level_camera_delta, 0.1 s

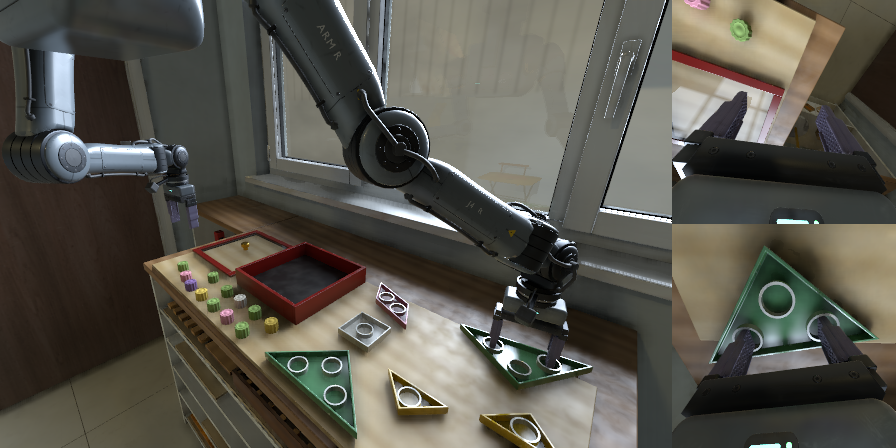R 367 439 473, 0 100 0, -85 0 52, 86. L -496 335 932, 0 100 0, -84 0 55, 94. Base. Camera 1206, 0 35 94, 100 -1 0

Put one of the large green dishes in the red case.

R500500500500500500488 L500500500 B500500500
